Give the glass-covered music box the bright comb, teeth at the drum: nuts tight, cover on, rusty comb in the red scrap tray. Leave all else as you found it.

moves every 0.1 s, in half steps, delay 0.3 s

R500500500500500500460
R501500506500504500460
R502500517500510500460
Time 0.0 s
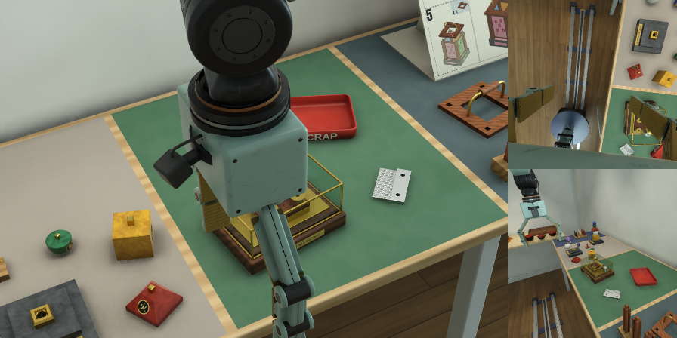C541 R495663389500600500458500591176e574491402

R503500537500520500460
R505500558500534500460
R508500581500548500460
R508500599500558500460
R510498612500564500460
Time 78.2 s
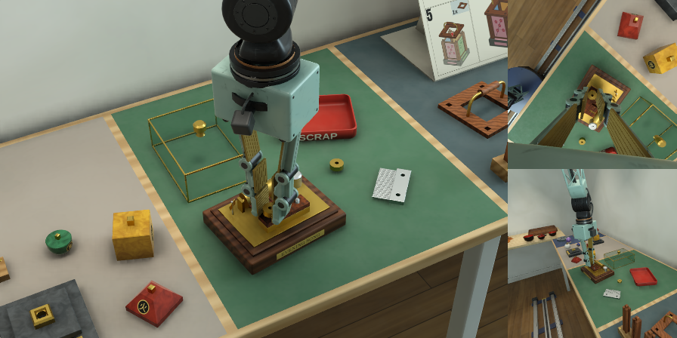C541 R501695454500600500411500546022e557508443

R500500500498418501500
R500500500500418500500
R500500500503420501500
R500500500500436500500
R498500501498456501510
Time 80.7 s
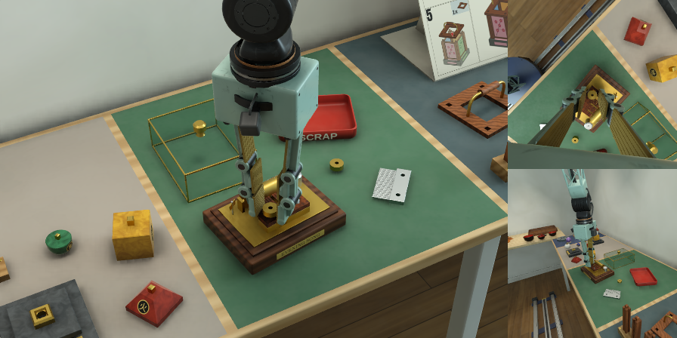C541 R501695454500600500412500548032e557508443

R500500500500580500500
R500500500500578500500
R500498500500578500500
R500498500500578500500
R500500500500578500500
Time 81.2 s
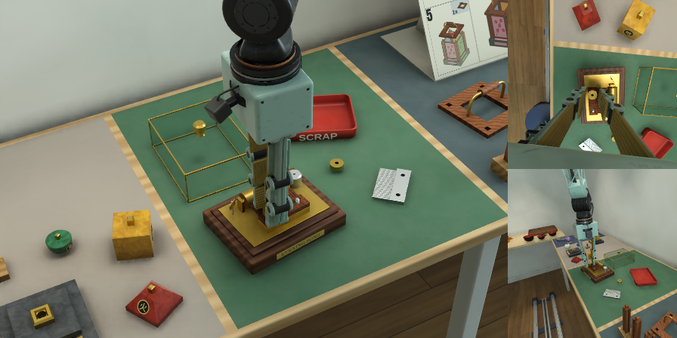C541 R501695455500600500467500594032e557508443

R500500500500578500500
R500500500500580500500
R500500500500580500500
R500500500500578500500
R500500500500578500500
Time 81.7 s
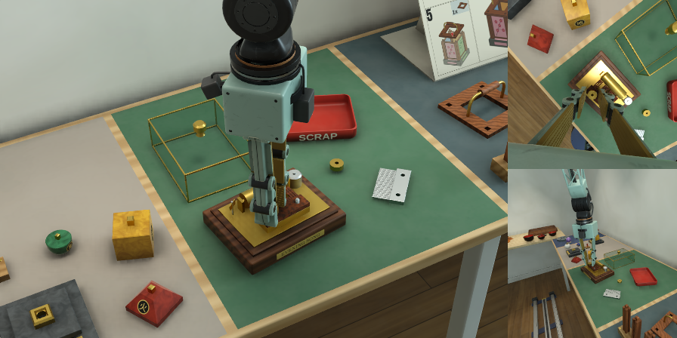C541 R501695455500600500538500593032e557508443

R500500500500580500500
R500500500500578500500
R500500500500578500500
R500498500500580500500
R500500500500580500500
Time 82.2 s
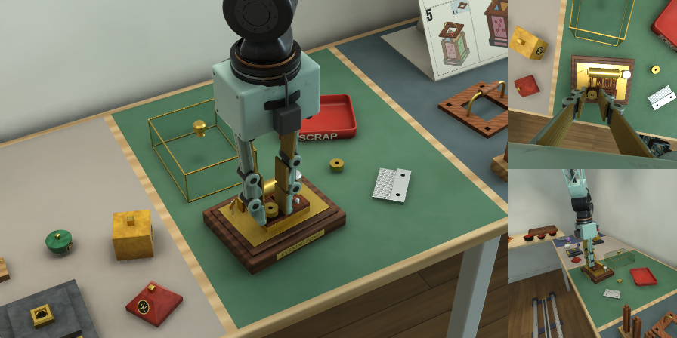C541 R501695455500600500590500543032e557508443

R500500500500578500500
R500500500500578500500
R500500500500578500500
R500500500500578500500
R500500500500580500500
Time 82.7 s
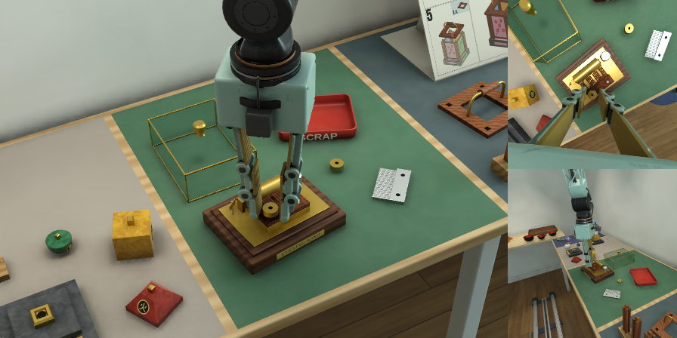C541 R501695455500600500596500472032e557508443

R500500500500580500500
R500500500500576500500
R500500500500560500500
R500500500500542500500
R500500500500522500500
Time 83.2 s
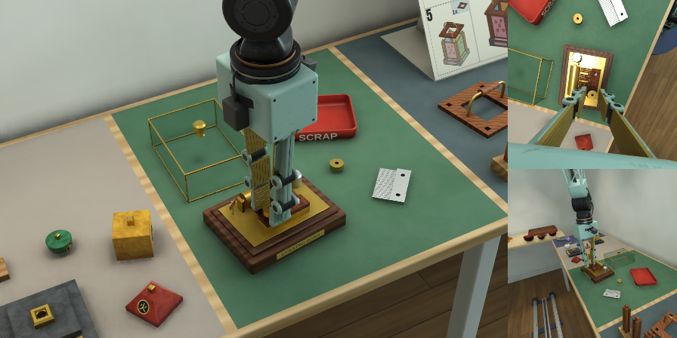C541 R501695455500600500553500415032e558508443

hold
hold
R500500500500500500468
hold
hold
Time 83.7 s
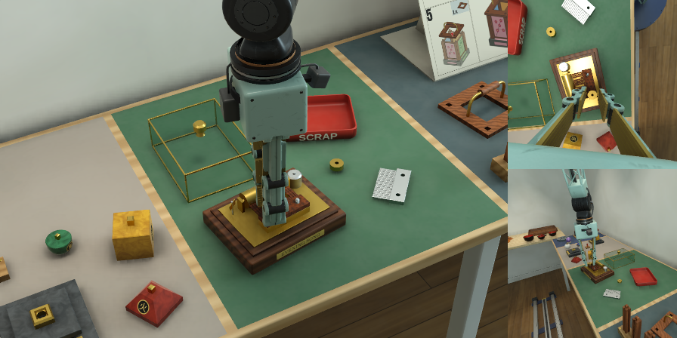C541 R501695455500600500522500402032e558508443

hold
hold
hold
R500500500500496500500
R499500498500478500500
R499500498500456500500
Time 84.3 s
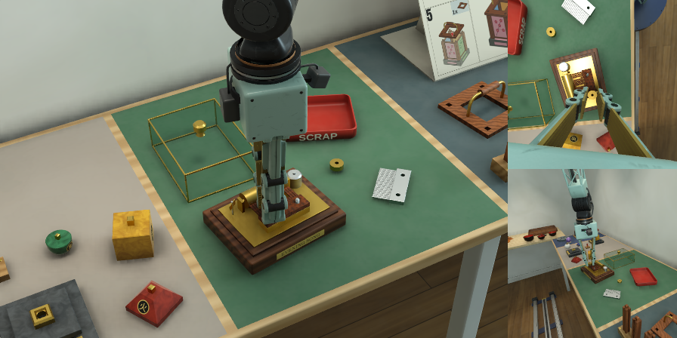C541 R501695455500600500521500402022e557508443

R499500498500434500500
R500500500500422500500
R500500500500418500500
R500500500500416500500
R499500498500418500500
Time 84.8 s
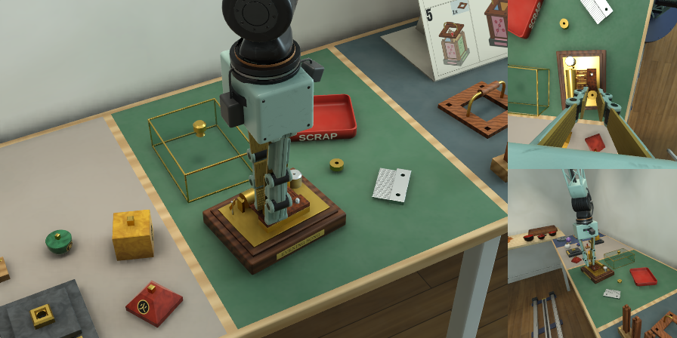C541 R501695455500600500548500413022e557508443

R499500498500418500500
R499500498500416500500
R500500500500416500500
R500500500500418500500
R500500500500418500500
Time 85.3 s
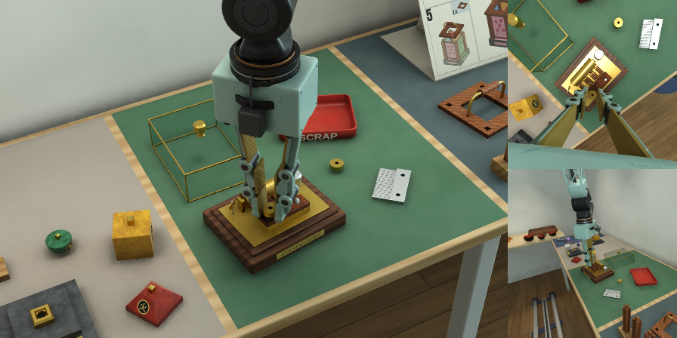C541 R501695455500600500595500470022e557508443

R499500498500416500500
R499500498500416500500
R499500498500416500500
R500500500500418500500
R500500500498418501500
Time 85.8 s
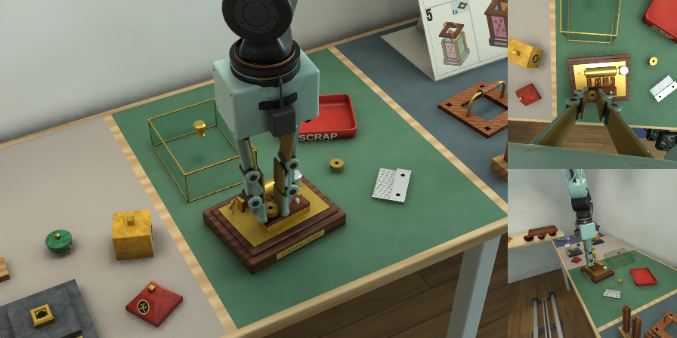C541 R501695455500600500589500545022e557508443

R500500500500418500500
R500500500500416500500
R500500500500416500500
R500500500500418500500
R500500500500418500500
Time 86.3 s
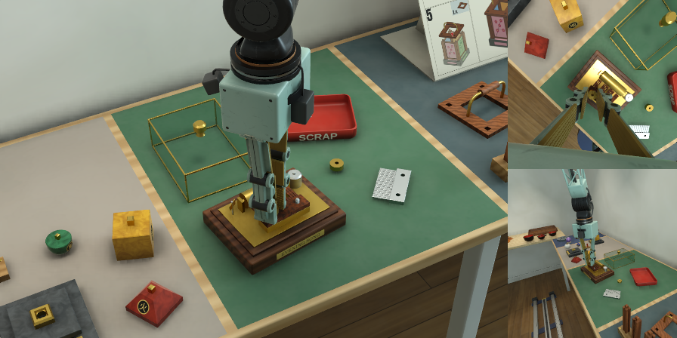C541 R501695455500600500533500594022e558507443

R500500500500416500500
R500500500500416500500
R500500500500418500500
R500500500500418500500
R500500500500416500500
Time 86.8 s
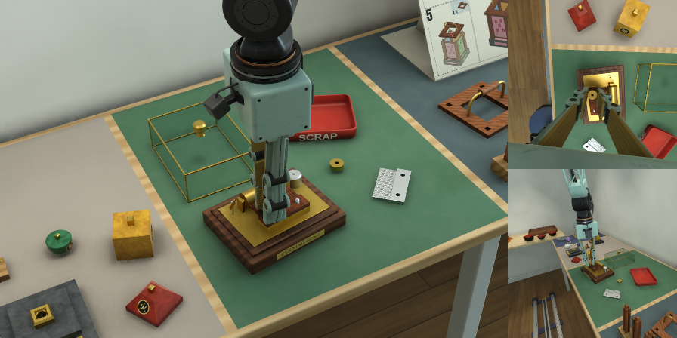C541 R501695455500600500459500591022e558507443

R500500500500416500500
R500500500501418502500
R500500500501418502500
R500500500500418500500
R500500500500418500500
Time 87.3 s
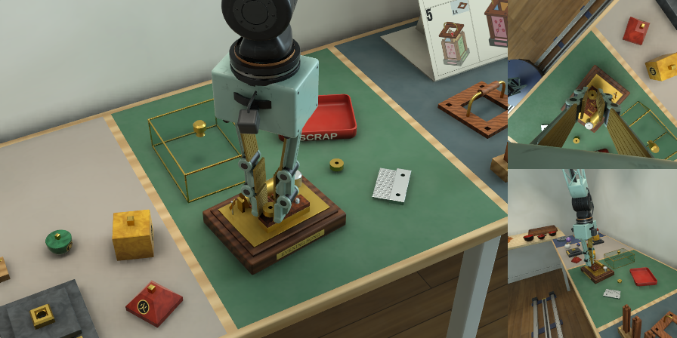C541 R501695454500600499407500537022e558507443

R500500500500416500500
R500500500500420500500
R500500500500436500500
R500500500501454502510
R500500500500476500500
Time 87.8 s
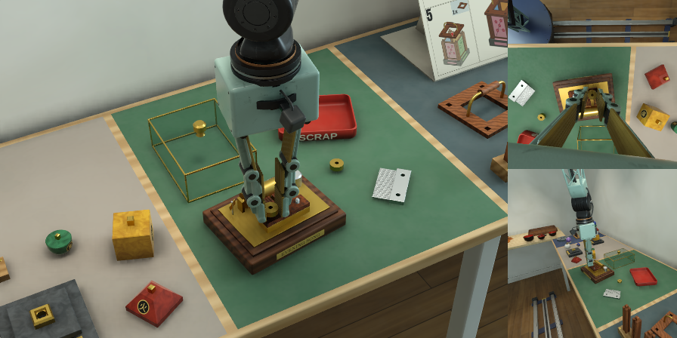C541 R501695454500600500407500462022e558507443

hold
hold
R500500500500504500500
R500500500500522500500
R500500500500544500500
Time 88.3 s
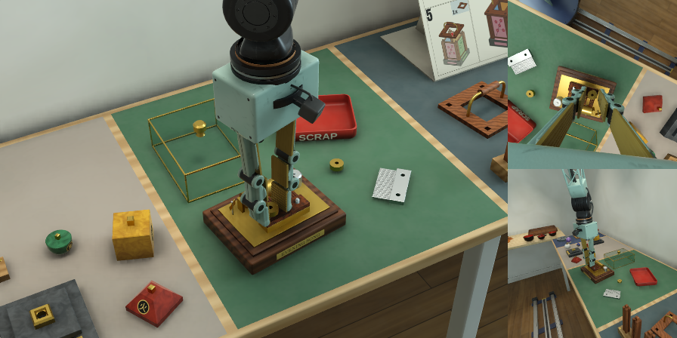C541 R501695454500600500427500432032e558507443

R500500500500566500500
R500500500500578500500
R500500500500582500500
R500500500500584500500
R500500500500582500500
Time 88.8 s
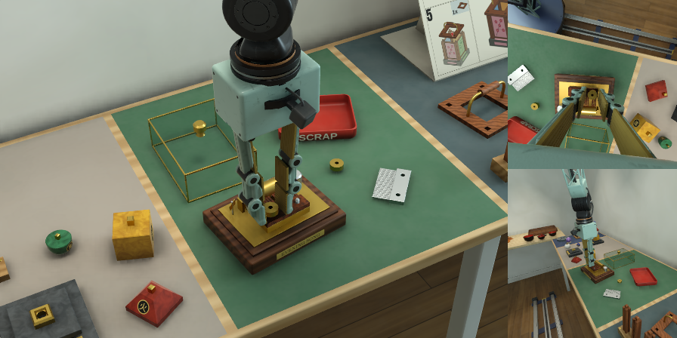C541 R501695454500600500410500456032e558507443

R500500500500582500500
R500500500500584500500
R500500500500584500500
R500500500500582500500
R500500500500582500500
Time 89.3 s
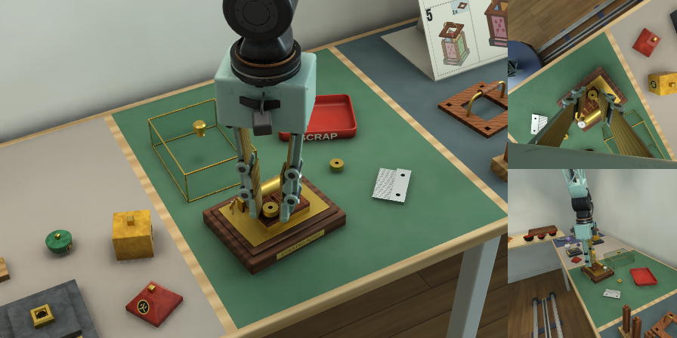C541 R501695454500600500405500530032e558507443

R500500500500582500500
R500500500500584500500
R500498500500584500500
R500498500500582500500
R500500500500582500500
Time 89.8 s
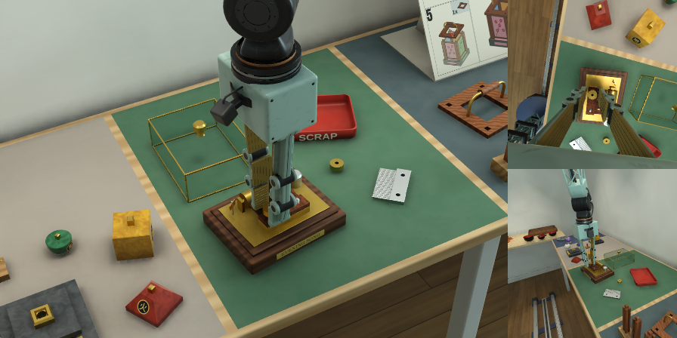C541 R501695455500600500453500588032e558507443

R500500500500582500500
R500500500500584500500
R500500500500584500500
R500500500500584500500
R500500500500582500500
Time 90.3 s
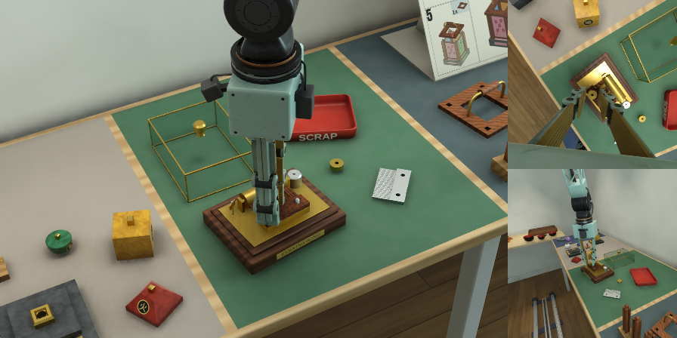C541 R501695455500600500527500596032e558507443

R500500500500582500500
R500500500500584500500
R500500500500584500500
R500498500498582501500
R500500500498582501500
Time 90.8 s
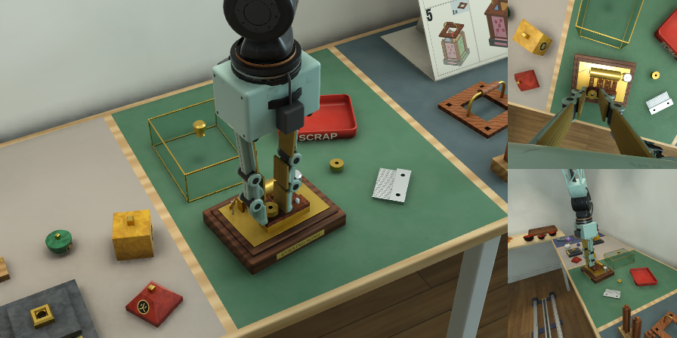C541 R501695455500600500586500551032e558507443

R500500500500584500500
R499500498500582500500
R499500498500582500500
R500500500500582500500
R500500500500584500500
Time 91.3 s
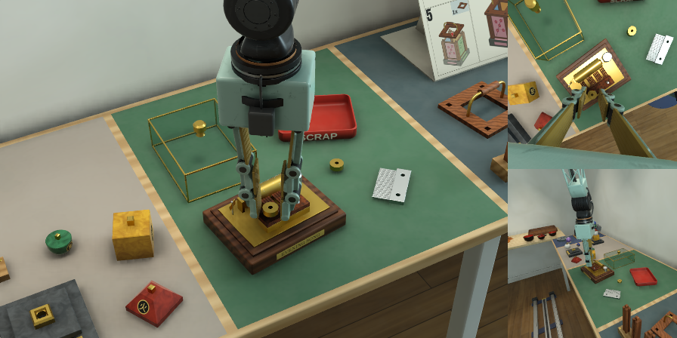C541 R501695455500600500597500476032e558507443

R500500500500584500500
R500500500500580500500
R500500500500564500500
R500500500500544500500
R500500500500522500500
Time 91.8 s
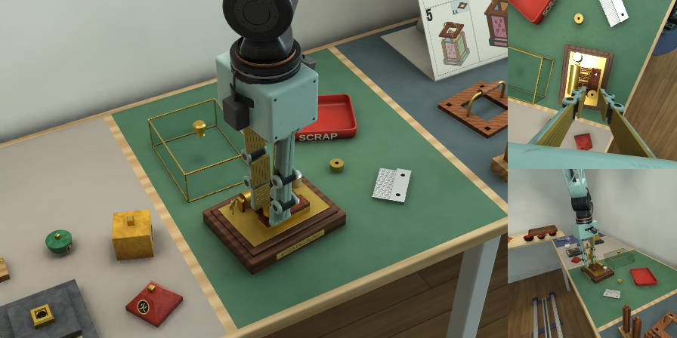C541 R501695454500600500553500416032e558507443

R500500500500508500500
hold
hold
R500500500500498500468
hold
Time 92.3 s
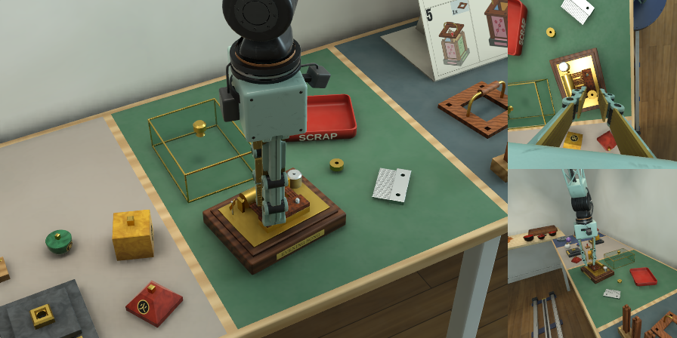C541 R501695454500600500520500402032e558507443

hold
hold
hold
hold
R500500500500498500500
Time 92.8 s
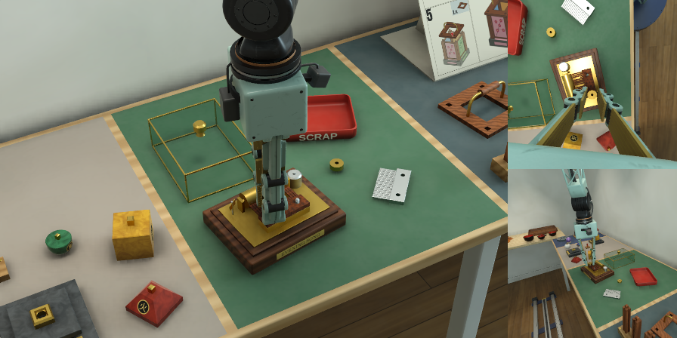C541 R501695455500600500521500402023e558507443

R500500500500478500500
R500500500500456500500
R500500500500436500500
R500500500500426500500
R500500500500420500500
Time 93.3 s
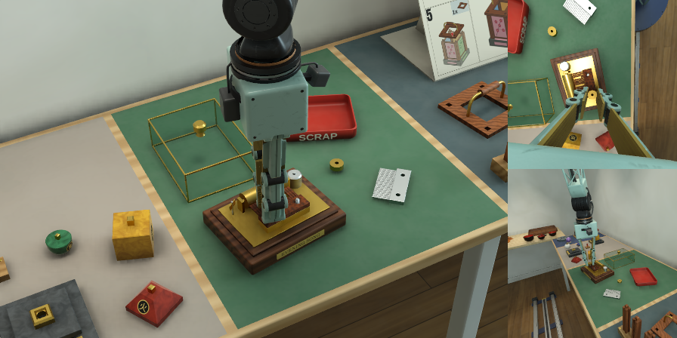C541 R501695454500600500527500404022e558507443

R500500500500418500500
R500500500500418500500
R500500500500418500500
R500500500500418500500
R500500500500418500500
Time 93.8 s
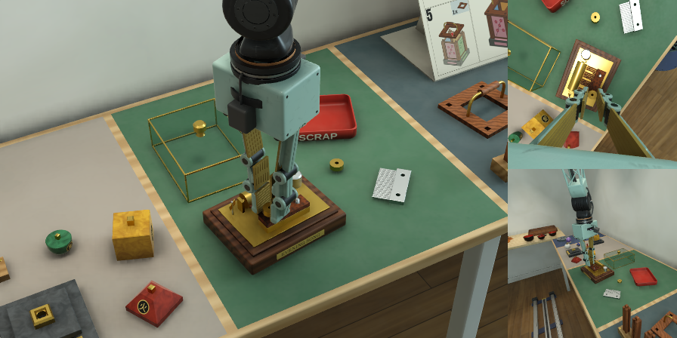C541 R501695455500600500581500441022e558507443

R500500500500418500500
R500500500500418500500
R500500500500418500500
R500500500500420500500
R500500500500420500500
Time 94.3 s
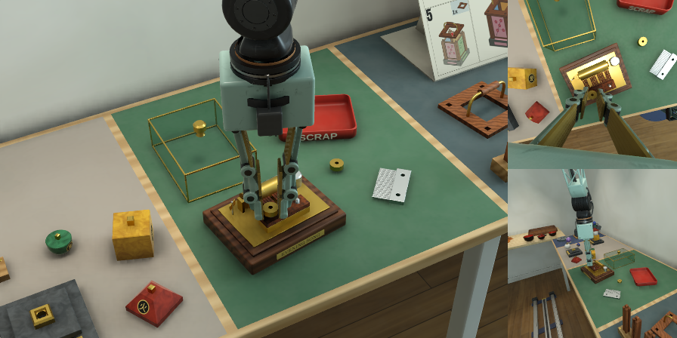C541 R501695455500600500599500513022e558507443

R500500500500418500500
R500500500500418500500
R500500500501418502500
R500500500500418500500
R500500500500418500500
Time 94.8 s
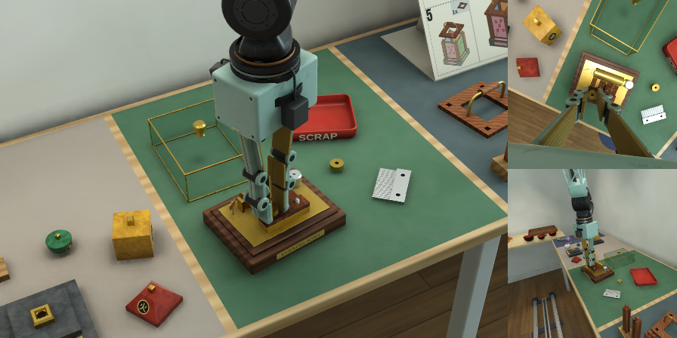C541 R501695455500600500564500577022e558507443

R500500500500418500500
R501500502500418500500
R500500500500418500500
R500500500500420500500
R500500500500420500500
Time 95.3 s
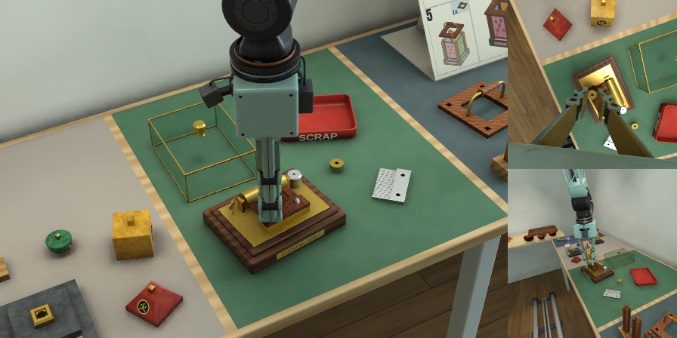C541 R501695454500600500493500600022e558507443

R500500500500418500500
R501500502500418500500
R501500502500418500500
R500500500500418500500
R500500500501422502500
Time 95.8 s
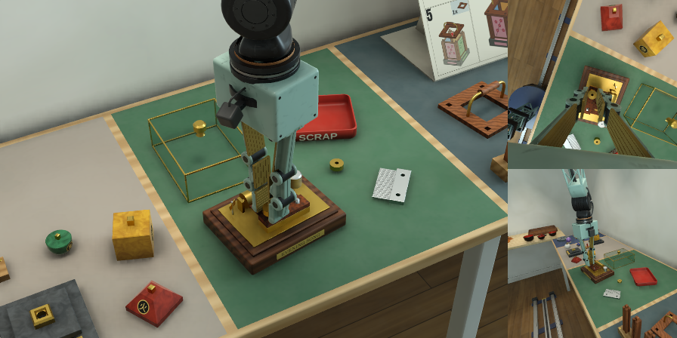C541 R501695454500600500427500568022e558507443

R500500500500436500500
R501500502500456500500
R501498502500478500500
R500494500
R500490500
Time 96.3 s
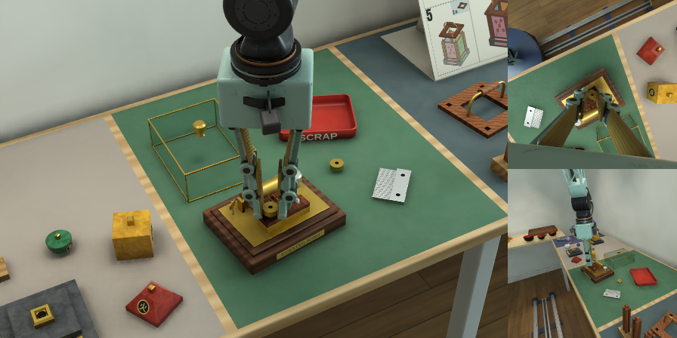C541 R501694454500600500400500505022e558507443

R500490500
R500494500
hold
hold
R500492500500506500500
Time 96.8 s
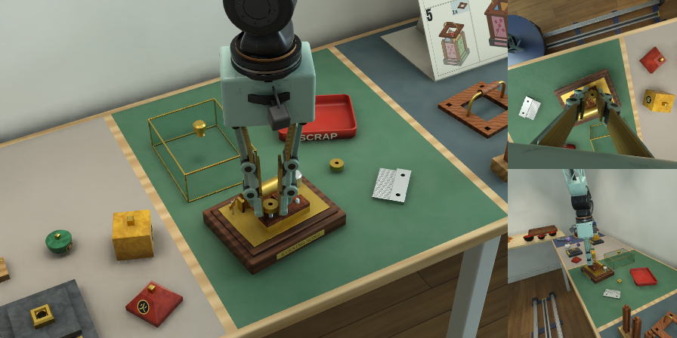C541 R501693455500600500400500495022e559506443

R501482502500516500500
R507474505500528500500
R518474513500538500500
R538482530500548500500
R560492546499556498500
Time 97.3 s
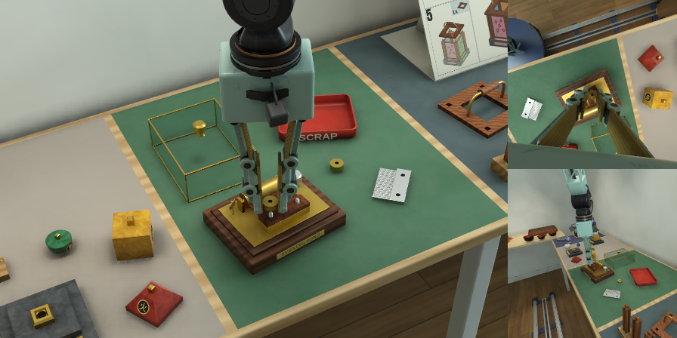C541 R501691455500600500400500500022e560505443

R576500560499564498500
R583500565499572498500
R584504567501574497500
R579512563503572496500
R563536548503562496500
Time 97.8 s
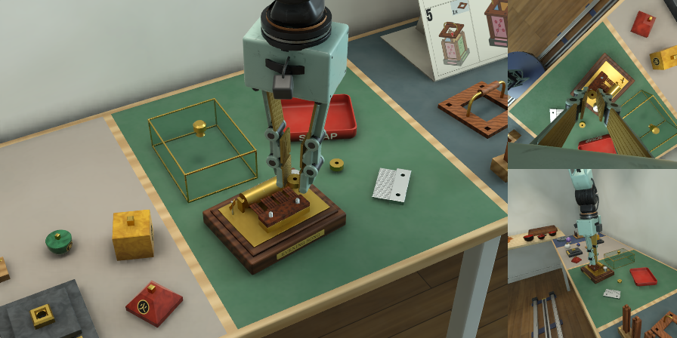C541 R513687464499600499411500545022e568499449

R544560533503552496500
R523576518502540495500
R507574505501528497500
R501560502502518499500
R500544500501512502500
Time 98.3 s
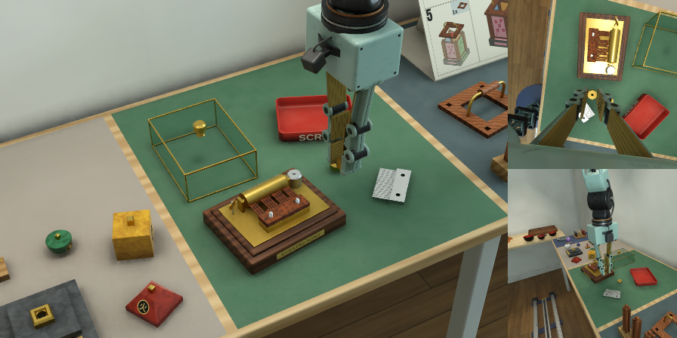C541 R531694478499600499453500588022e571500462

R502526499501506502500
R502516499
R500508500
R498502501500500500510
hold
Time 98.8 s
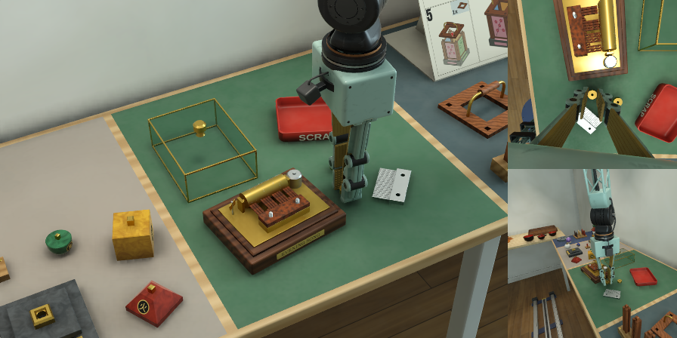C541 R532709478500600500468500595022e562511466

R500502500
hold
hold
hold
R500488500500504500500
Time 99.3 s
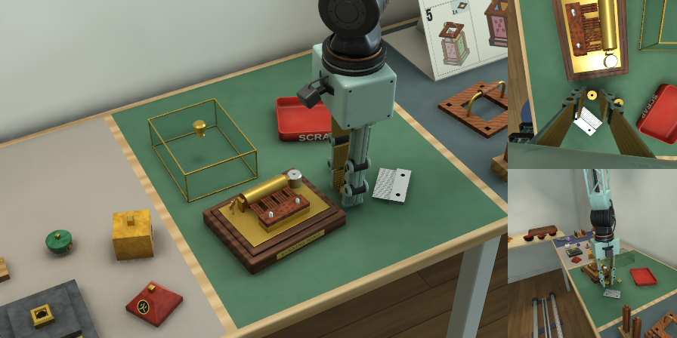C541 R532710479500600500468500595032e561511467

R500472500500510500500
R500444500500518500500
R500424500500526500500
R497412499500530500500
R494418496500532500500
R481444485499538498500
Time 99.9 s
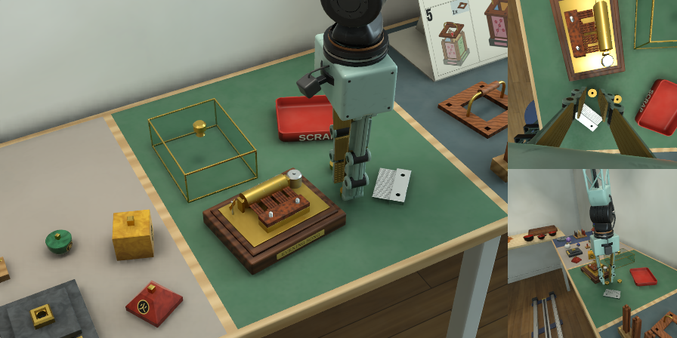C541 R532704478500600500475500597032e565506465

R466470473499544498540
R448492459499554498540
R436500450499564498540
R430502444500568500540
R429502445498570501539
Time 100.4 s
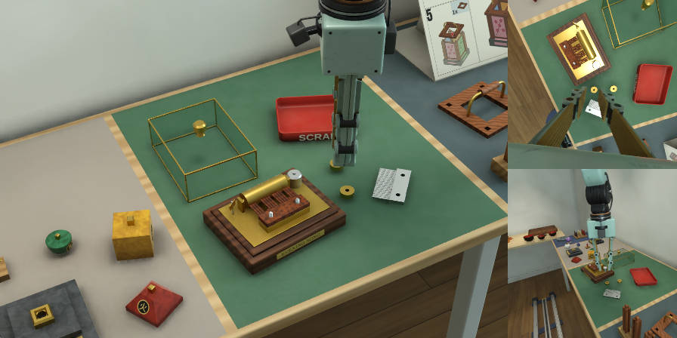C541 R529686476499600500507500600032e576495458

R436500450499564503500
R445504459499556503500
R464512469499544503500
R482522487497534504500
R494522496497524504500
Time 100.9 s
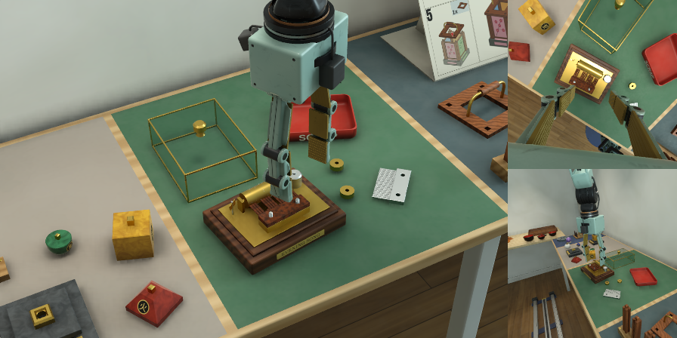C541 R511686462501600501563499578093e567499447

R500518500499514503500
R502508499498506501500
R500502500
hold
hold
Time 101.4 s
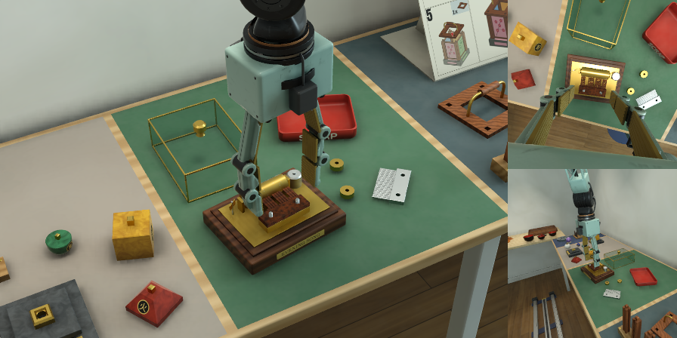C541 R506691458501600500583499556092e562503445

hold
R500510500
R502522499
R502530499
R502530499
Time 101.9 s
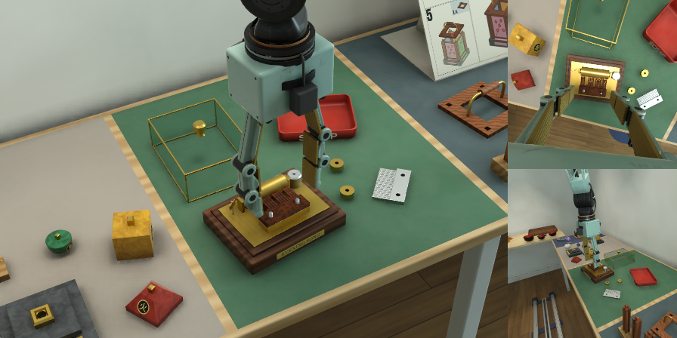C541 R506691458500600500583500556092e562503446

R500524500
R498516501
R500506500
hold
hold
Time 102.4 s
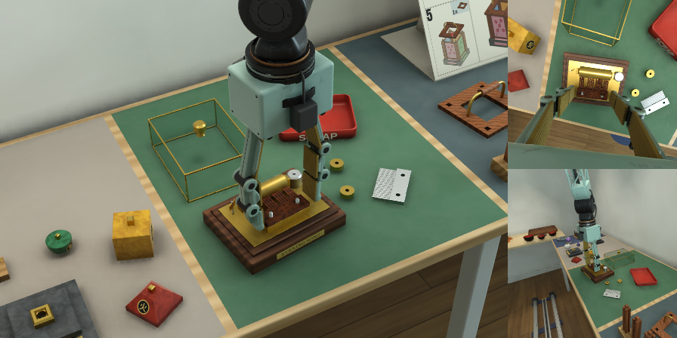C541 R506698458501600500583500556093e558508447

R500498500501500502460
R500500500500500500460
R500500500500502500460
R500500500500502500460
R500500500500500500490
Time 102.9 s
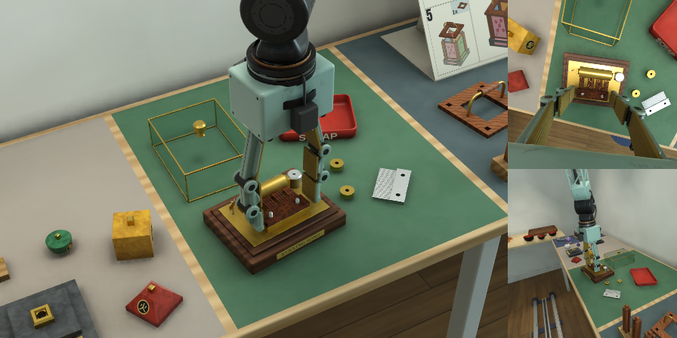C541 R506698458500600500583500556087e558508447

R500500500500498500490
R500500500500500500490
hold
hold
hold
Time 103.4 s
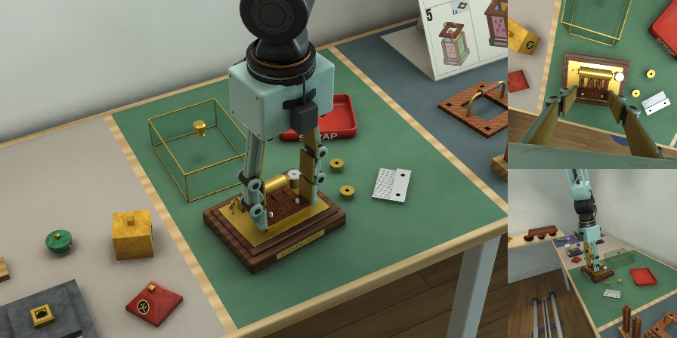C541 R506698458500600500583500556079e558508447

hold
R500486500
R500470500
R503446505
R504438516500504500500
R510450542500510500500
R515474569499516498500
R522494595499522498500
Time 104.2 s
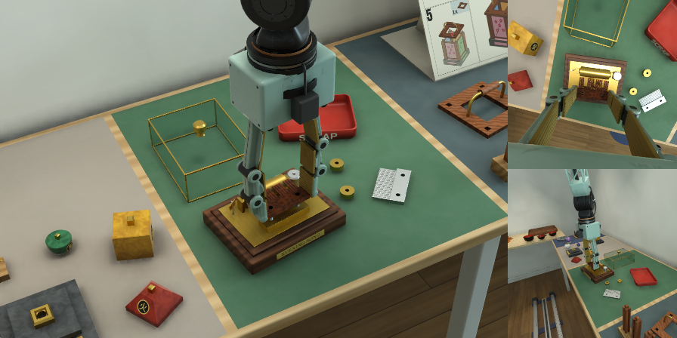C541 R506692459500600500583500555079e562504446

R527498610500526500500
R527500619503528501500
R527500619504528498500
R526500617504528498500
R528500616504528498500
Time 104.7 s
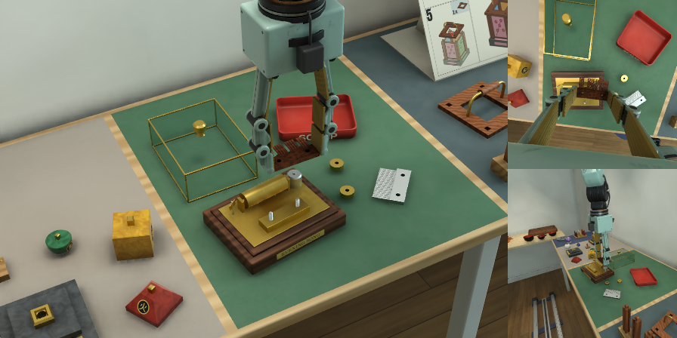C541 R511685477500600499591501542079e569500458

R528500616504528500500
R529506613504526500500
R525524597504522500500
R519544576504518500500
R509558545504512500500
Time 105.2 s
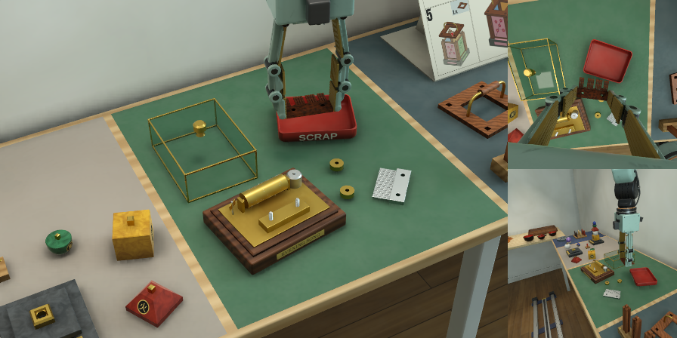C541 R519685508500600498599500517079e575503477

R505558522
R501544506
R500526500
R499510498502500499500
hold
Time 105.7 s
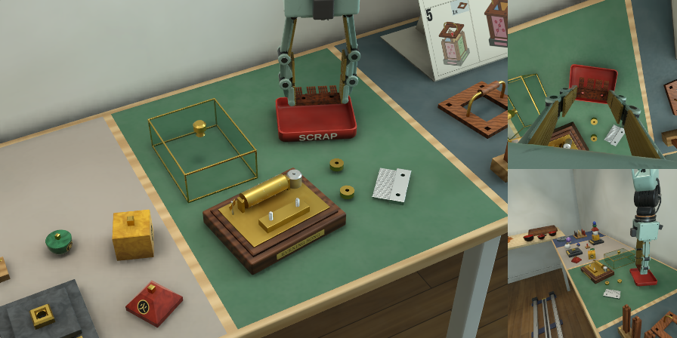C541 R523696525500600499600500503079e574511491

hold
hold
hold
R499512498
R496526497
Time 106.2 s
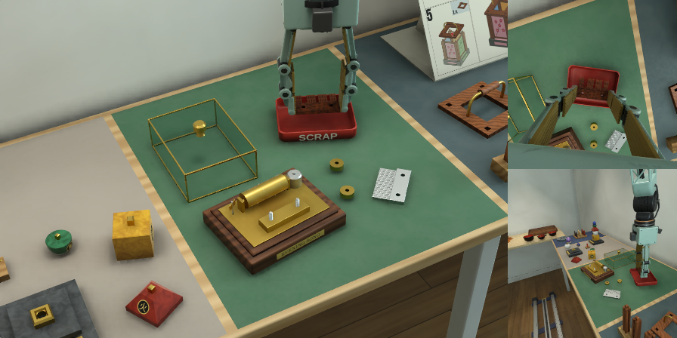C541 R523700526500600500600500503079e572514491

R496538497
R499536498
R500528500501500502500
R500518500
hold
